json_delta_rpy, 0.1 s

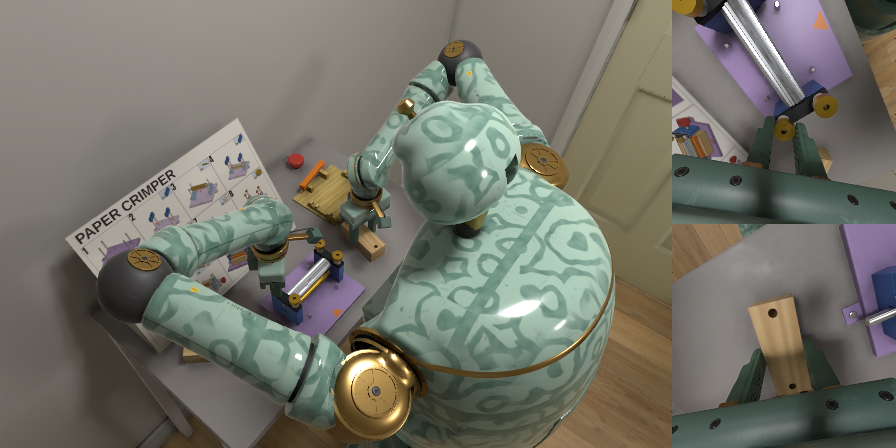R 371 -180 41, 0 0 -100, 23 97 0, 43. L 402 80 105, 0 0 -100, -68 73 0, 22. Base. Camera -37 448 996, 39 -50 -78, -78 -62 1

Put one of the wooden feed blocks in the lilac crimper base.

{"right": {"grip": 0.29}, "left": {"position": {"x": 0.2, "y": 0.4, "z": 0.0}, "rotation": {"roll": 0.0, "pitch": 0.0, "yaw": -9.9}, "grip": 0.09}}
